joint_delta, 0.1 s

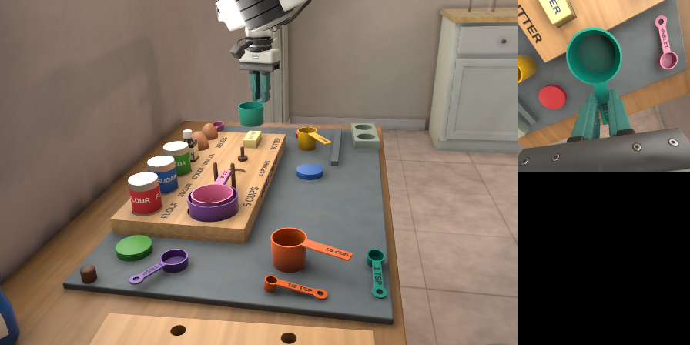R joints 0 66 87 71 -66 -85 34, 752 -354 116, 0 0 -100, 97 -25 0, 17. Torso joints 527. Base. Camera 503 810 436, 20 -89 -41, -98 -20 -4

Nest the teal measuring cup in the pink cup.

R421512510590488467477497 B500500500
